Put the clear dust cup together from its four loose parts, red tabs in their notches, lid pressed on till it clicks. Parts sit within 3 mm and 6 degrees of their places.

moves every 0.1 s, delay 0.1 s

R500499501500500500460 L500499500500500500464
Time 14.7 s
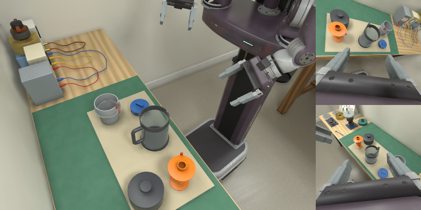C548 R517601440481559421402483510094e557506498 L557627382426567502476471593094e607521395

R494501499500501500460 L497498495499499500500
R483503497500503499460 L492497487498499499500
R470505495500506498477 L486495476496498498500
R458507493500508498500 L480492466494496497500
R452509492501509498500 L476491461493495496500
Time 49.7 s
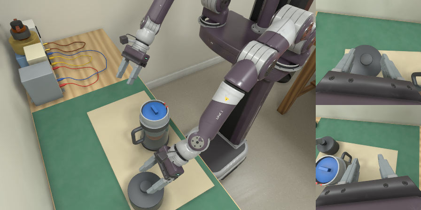C548 R467647418454571447423498564050e534558478 L491677326430566473464500593068e570592378

hold
hold
L500507500
L498515499
L497520499
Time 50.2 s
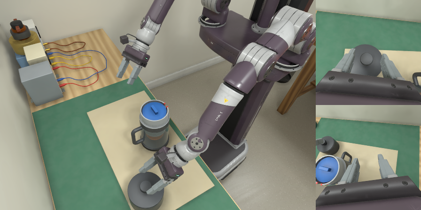C548 R467647418454571447423498564050e535558478 L490680326430566473464500593068e569596377

L496522499
L496518499
L498514500
L499507500
hold
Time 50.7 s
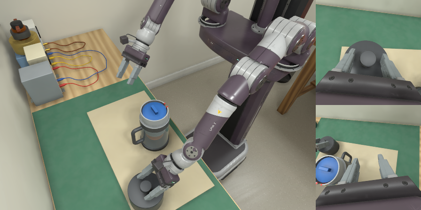C548 R467647418454571447423498564050e535558478 L488689325430566473464500593068e567605376

L501499501
hold
L501499501500500500460
L501499501500500500460
L501499501500500500460
L501499501500500500460
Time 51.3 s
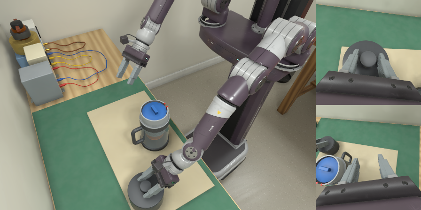C548 R467647418454571447423498564050e535558478 L488689325430566473464500593041e567605376

L501497501
L501487502500502500500
L501474502500503500500
L501460502500504500500
L501450502500505501500
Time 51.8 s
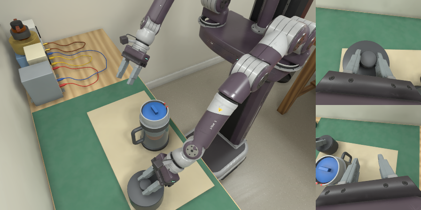C548 R467647418454571447423498564050e535558478 L488682325430566475466500594041e568596376

L501445503500506500500
L501445506500507500500
L501446511501507500500
L502447517501508500500
L503452526500509500500
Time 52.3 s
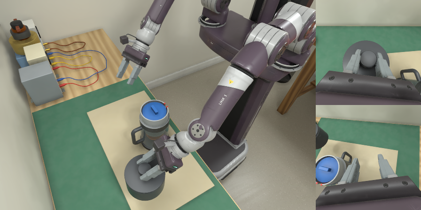C548 R467647418454571447423498564050e534558478 L488654329427566483477500597041e572571378

L504456534500510500500
L505464542500510500500
L505473548500510500500
L506482553500510500500
L507489556501510500500
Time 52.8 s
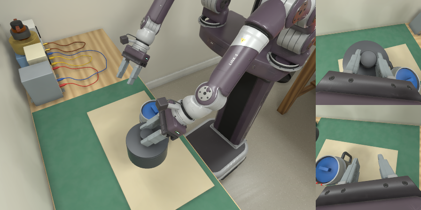C548 R467647418454571447423498564050e534558478 L491635350425566495494501600041e577553389

L507495556501509500500
L507498556500509499500
L507500555500509499500
L507500551500508500500
L506500541501506500500
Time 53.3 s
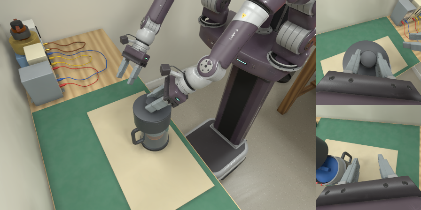C548 R467647418454571447423498564050e534558478 L494633379425566507510501600041e581547402

L505500530501505500500
L503500516
hold
hold
hold
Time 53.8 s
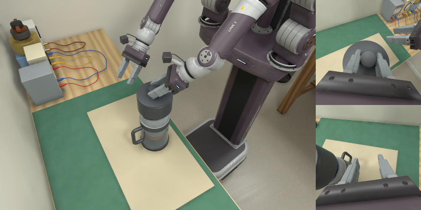C548 R467647418454571447423498564050e534558478 L495634389426566511515500599041e582546405

L500506501
L500514502
L500521502
L501525501
L501521500
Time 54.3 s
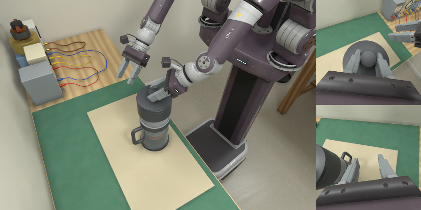C548 R467647418454571447423498564050e534558478 L495641390426566511515500599041e579552404

L502515500
L502507501
hold
hold
L501499500
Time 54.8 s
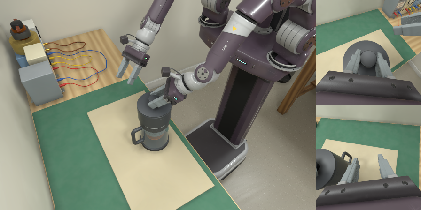C548 R467647418454571447423498564050e534558478 L495647390426566511515500599041e577555403

hold
hold
L501500501
L502502501500500499500
L502503500
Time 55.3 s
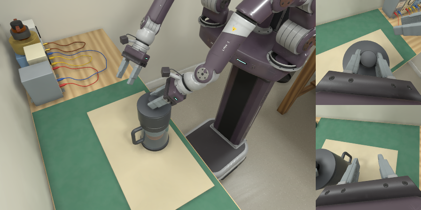C548 R467647418454571447423498564050e534558478 L495648390426566511515500599041e577555403

L501504500
L501504501
L501504501
L501504500
L501504500
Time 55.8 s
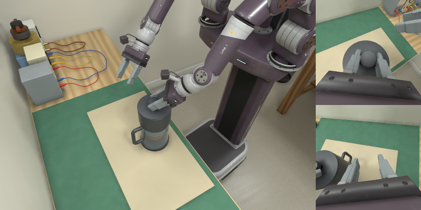C548 R467647418454571447423498564050e534558478 L495651389427567511515500599041e576558402

L501503501
L502501501
hold
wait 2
L501502501
L501504501
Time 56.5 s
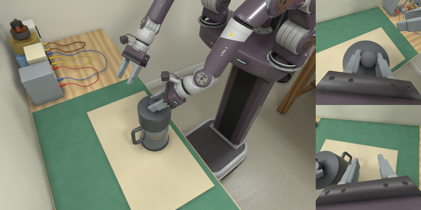C548 R467647418454571447423498564050e534558478 L495652389426567511515500599041e576558402

L501507500
L501509500
L501511501
L502513501
L501500500500500499500
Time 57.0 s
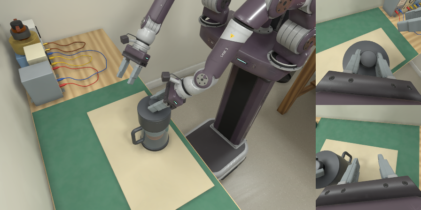C548 R467647418454571447423498564050e534558478 L495652389425565511515500599041e575560402

hold
hold
hold
hold
hold
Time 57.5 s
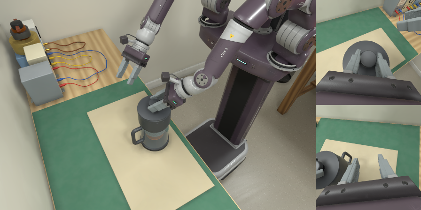C548 R467647418454571447423498564050e534558478 L495652389426566511515500599041e576559402

L502499501500500499500
L502498501
hold
hold
hold
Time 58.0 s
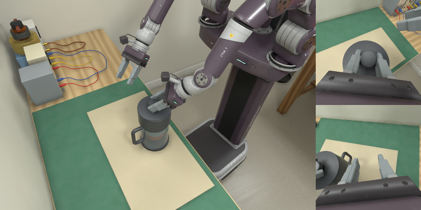C548 R467647418454571447423498564050e534558478 L495652389426566511515500599041e576559402

R499496511500500500530 L501498501500500500540
R497493522 L501496501
R495491528 L502488501
R494490529 L504478500
R495492527 L514472498
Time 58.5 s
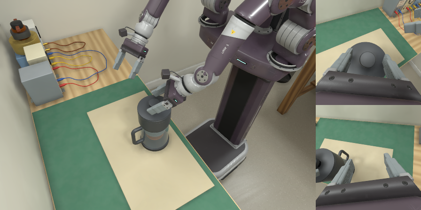C548 R465644429454571446423498564080e534553484 L496647389426566511515500599081e578555403

R496494522 L525469496
R498496512 L537473495
L545480494
L546484493
R501499500 L543485494
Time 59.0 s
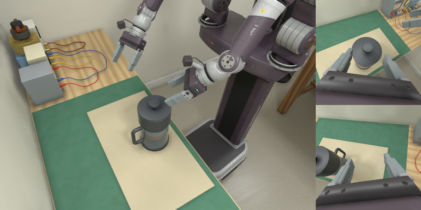C548 R463642435454571447423498564080e533551486 L515633386426566511515501599081e594542406

R501499501 L534488496
L523492498
L512497499
hold
L501500500
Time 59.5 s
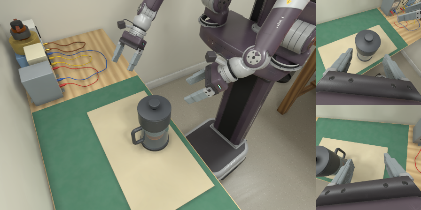C548 R463642435454571447423498564080e533551486 L526630385426566511515500599081e601538407

hold
hold
hold
hold
hold
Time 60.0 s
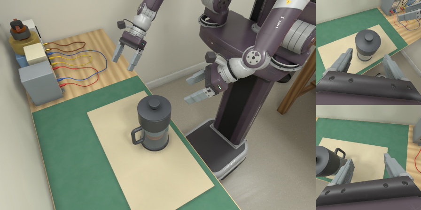C548 R463642435454571447423498564080e533551486 L526630385426567511515500599081e601538407

hold
hold
hold
hold
hold
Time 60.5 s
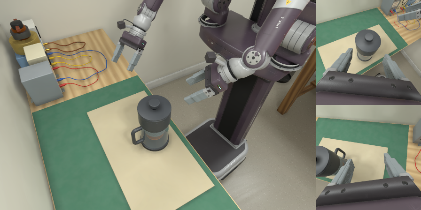C548 R463642435454571447423498564080e533551486 L526630385426567511515500599081e601538407

done
